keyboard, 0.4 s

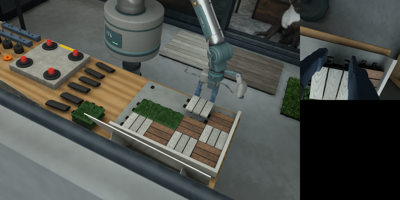R 345 860 934, 7 100 -4, 87 -8 -49, 55. Base. Camera 919, 6 68 73, 100 -8 0

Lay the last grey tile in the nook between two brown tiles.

> d1 f13 s3 x9
